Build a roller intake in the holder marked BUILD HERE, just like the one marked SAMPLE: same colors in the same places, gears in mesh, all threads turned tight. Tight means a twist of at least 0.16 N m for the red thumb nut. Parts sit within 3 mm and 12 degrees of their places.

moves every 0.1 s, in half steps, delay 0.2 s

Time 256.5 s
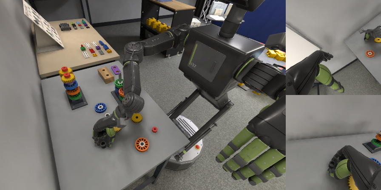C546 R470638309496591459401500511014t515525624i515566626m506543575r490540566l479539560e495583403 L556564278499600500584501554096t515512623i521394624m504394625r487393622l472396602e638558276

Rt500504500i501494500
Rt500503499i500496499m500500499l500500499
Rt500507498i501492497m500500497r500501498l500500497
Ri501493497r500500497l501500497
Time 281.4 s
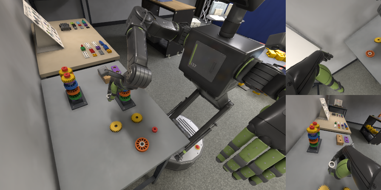C546 R473606350461591489472500596010t515528624i516561625m507544567r490540560l480538554e499547403 L556564278499600500584501554096t515512623i521394624m504394625r487393622l472396602e638558276

R559450564500498500500e514438551
R557462563500498500500e516446547
R549478554501498498500e521454534
R537488539e517468522
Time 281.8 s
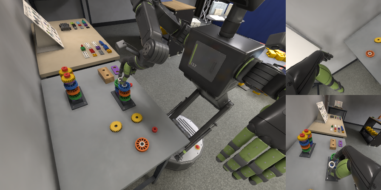C546 R485593363461591488470500595010t515528624i516561625m507544567r490540560l480538554e503529414 L556564278499600500584501554096t515512623i521394624m504394625r487393622l472396602e638558276

R524496526
R514498516
hold
hold
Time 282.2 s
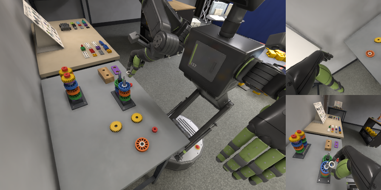C546 R492590370461591488469500595010t515528624i516561625m507544567r490540560l480538554e506522421 L556564278499600500584501554096t515512623i521394624m504394625r487393622l472396602e638558276

R501498503
hold
R498498503500498500500
R480502509
R464508513500498500500
R468518511500498500500
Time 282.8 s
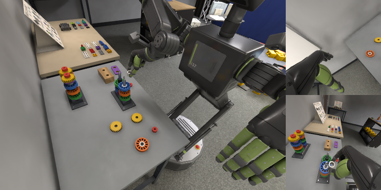C546 R492590371462592488469500595010t515528624i516561625m507544567r490540560l480538554e506522421 L556564278499600500584501554096t515512623i521394624m504394625r487393622l472396602e638558276

R482526506
R493530503
R499530502
R502530501
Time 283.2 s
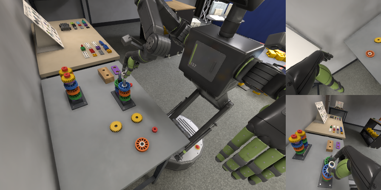C546 R486594372462592488468499595010t515528624i516561625m507544567r490540560l480538554e503524423 L555564278499600500584501554096t515512623i521394624m504394625r487393622l472396602e638558276

R502532501
R502538504
R502538504
R502522501
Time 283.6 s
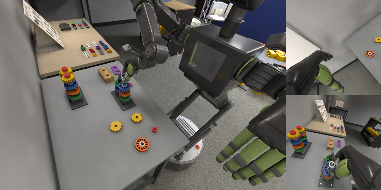C546 R486601372462591488468499595010t515528624i516561625m507544567r490540560l480538554e501528421 L556564278499600500584501554096t515512623i521394624m504394625r487393622l472396602e638558276

hold
hold
hold
hold
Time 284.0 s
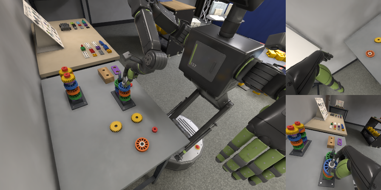C546 R486607372462591488467499595010t515528624i516561625m507544567r490540560l480538554e500530419 L556564278499600500584501554096t515512623i521394624m504394625r487393622l472396602e638558276

Rt501505499i501495499
Rt500502500i500498500
Rt500499500i500501500
Rt500497500i500503500
Rt500495500i500505500
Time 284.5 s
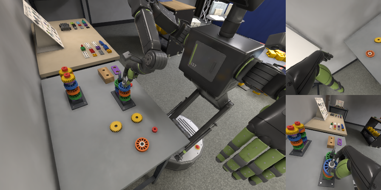C546 R486607372462591488467499595010t515528624i516562625m507544567r490540560l480538554e500530419 L556564278499600500584501554096t515512623i521394624m504394625r487393622l472396602e638558276

Rt500483500i499519500m500499503r500500502l500500502
Rt500487500m500499505r500501503
Rm500500505r500500504l499501504
Ri500504500m500500504r500501503l500500503
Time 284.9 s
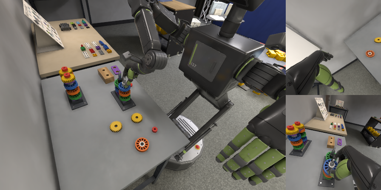C546 R486607372462591488468499595020t515521624i515569626m507544567r490540560l480538554e500530419 L556564278499600500584501554096t515512623i521394624m504394625r487393622l472396602e638558276

Rr500500502l500500503
Rm500500502r500500502
hold
R501494503
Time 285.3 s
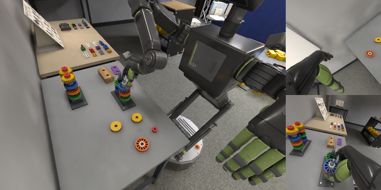C546 R486607372462591488468499595036t515512624i515582626m507543573r491540565l479538559e500530419 L556564278499600500584501554096t515512623i521394624m504394625r487393622l472396602e638558276

R501476503
R501454503500498500500
R501432503500496500500
R503420499500494500500e522462521
R507430488500488500500
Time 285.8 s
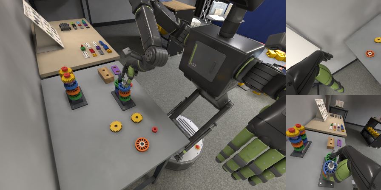C546 R486602372462592487467499594036t515512624i515582626m507544574r491540566l479538559e501528421 L556564278499600500584501554096t515512623i521394624m504394625r487393622l472396602e638558276

R512452472499484502500
R520484451500478500500
R528508435500474500500
R533530427500472500500
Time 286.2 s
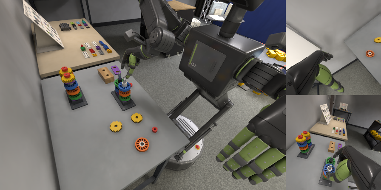C546 R487588368463591484459499591036t515512624i515582626m507544574r491540566l479538559e505522423 L556564278499600500584501554096t515512623i521394624m504394625r487393622l472396602e638558276

R535546423500468500500
R535556423497466501500
R534560425497466501500
R533560427498468499500e500554443
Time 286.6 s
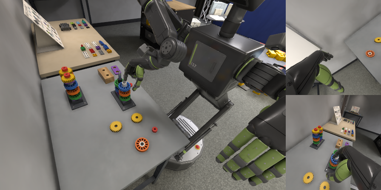C546 R495594352467592477441499580036t515512624i515582626m507544574r491540566l479538559e508525411 L556564278499600500584501554096t515512623i521394624m504394625r487393622l472396602e638558276

R532562428498468499500e485580448
R531564427498466499500e480596452
R530564429497466501500e485600456
R529564433497468501500e492602460
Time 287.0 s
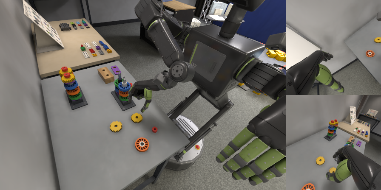C546 R503608335475592469423500563036t515512624i515582626m507544574r491540566l479538559e508538399 L556564278499600500584501554096t515512623i521394624m504394625r487393622l472396602e638558276

R526562439497470501500e498600466
R520552451499478502500e502582478
R515540467499486502500e508558484
R508526484498492499500e502542492
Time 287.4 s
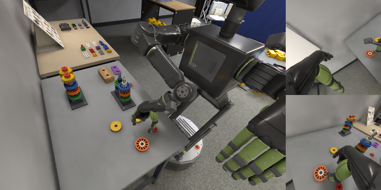C546 R509622319483592464410500543036t515512624i515582626m507544574r491540566l479538559e506559390 L556564278499600500584501554096t515512623i521394624m504394625r487393622l472396602e638558276

R503514495e500530496
hold
hold
hold
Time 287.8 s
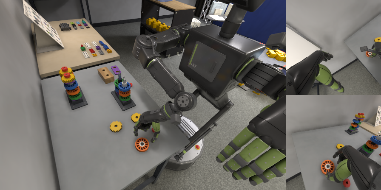C546 R512629314486592463407501536036t515512624i515582626m507544574r491540566l479538559e506569388 L556563278499600500584501554096t515512623i521394624m504394625r487393622l472396602e638558276

hold
R501498503
R498508499499500502500t500491501i500509500
R495526490499498502500e505534491
R494538487t500493500e505558496
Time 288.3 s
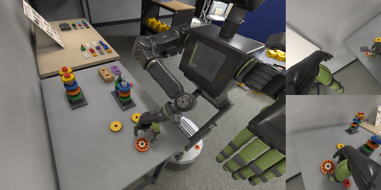C546 R512629314486592462407501536036t515512624i515582626m507544574r491540566l479538559e506569388 L556564278499600500584501554096t515512623i521394624m504394625r487393622l472396602e638558276

R497540493e506560499
R498528499e506538499
R499512502
hold
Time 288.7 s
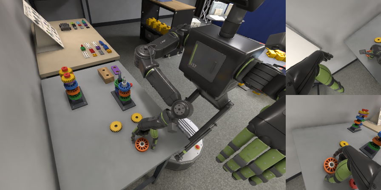C546 R511637311486592462406500535048t515503625i515591626m507544574r491540566l479538559e507579387 L556563278499600500584501554096t515512623i521394624m504394625r487393622l472396602e638558276

R501496503
hold
Rt500505500i500497500
hold
Ri500497500
Rt500504500i500497500
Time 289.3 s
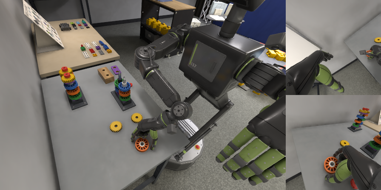C546 R511638311486591462406500535046t515506624i515589626m507544574r491540566l479538559e507581387 L556564278499600500584501554096t515512623i521394624m504394625r487393622l472396602e638558276

Rt500504500i500497500
Rt500504500i500497500
Rt500504500i500496500
hold
Rt500503500i500496500
Ri500497500l500501500
Rt501507500i501493500m500500497r499500497l500501498
Rl501500497
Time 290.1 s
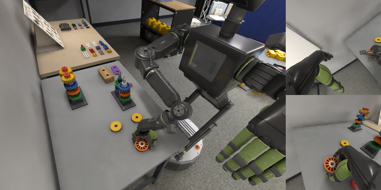C546 R511638311486591462406500535036t515512624i515583626m507544574r491540566l479539559e507581387 L556564278499600500584501554096t515512623i521394624m504394625r487393622l472396602e638558276

Rt501509499i501491499m500500497l501500497
Rm500500497r500500497l501501497
Rt500509499m500500497l501500497
Rm500500497r500500497l500500498
Rm500500497r500501497l500500498
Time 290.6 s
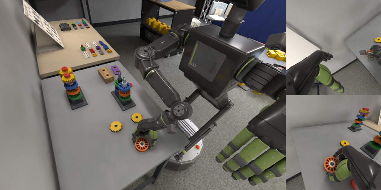C546 R511638311486591462406500535035t515513624i515582625m507544570r490540562l479540556e507581387 L556564278499600500584501554096t515512623i521394624m504394625r487393622l472396602e638558276

Rl501499500
Rl501499500
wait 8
R496478514e491504511
R488458528500498500500
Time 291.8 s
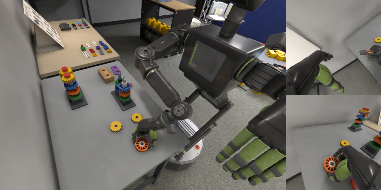C546 R511638311486591462406500535035t515513624i515582625m507544566r490541559l479539554e507581387 L556564278499600500584501554096t515512623i521394624m504394625r487393622l472396602e638558276

R479442546500496500500
R472430560500494500500e452446551
R470424568500494500500e453422561
R468422572500494500500e458422568
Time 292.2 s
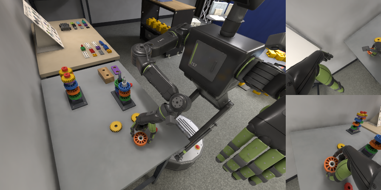C546 R508631316486591462406500534035t515513624i515582625m507544566r490541559l479539554e502578393 L556564278499600500584501554096t515512623i521394624m504394625r487393622l472396602e638557276

R467422573500492500500
R466426575500492500500e469438582
R465428577502494501500e477430587
R465430577503494499500
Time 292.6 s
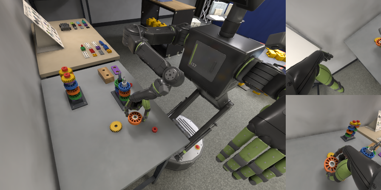C546 R501614331488591461404500529035t515513624i515582625m507544566r490541559l479539554e492563408 L556564278499600500584501554096t515512623i521394624m504394625r487393622l472396602e638558276

R464434581501494498500
R460440584500492500500
R458448587500492500500
R458456592500494500500
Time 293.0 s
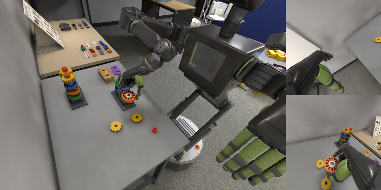C546 R492599348490591460403500524035t515513624i515582625m507544566r490541559l479539554e487552429 L556564278499600500584501554096t515512623i521394624m504394625r487393622l472396602e638558276

R458466596500494500500
R455478597502494501500
R456488595502494501500
R459498590500494500500
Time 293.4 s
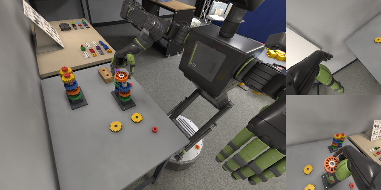C546 R483590367492591460402500519035t515513624i515582625m507544566r490541559l479539554e487551455 L556564278499600500584501554096t515512623i521394624m504394625r487393622l472396602e638558276

R467506573500494500500
R475508555500496500500
R486506534
R493502519
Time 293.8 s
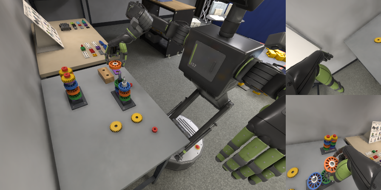C546 R474589386494591460401500514035t515513624i515582625m507544566r490541559l479539554e492557478 L555564278499600500584501554096t515512623i521394624m504394625r487393622l472396602e638558276

R498500508
hold
hold
hold
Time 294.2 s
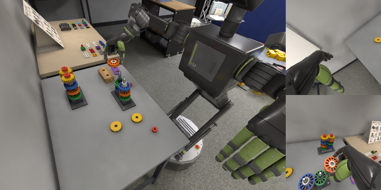C546 R471590391495591460401500513035t515513624i515582625m507544566r490541559l479539554e494560483 L556564278499600500584501554096t515512623i521394624m504394625r487393622l472396602e638558276

hold
R503498499
hold
R502498501500498500500
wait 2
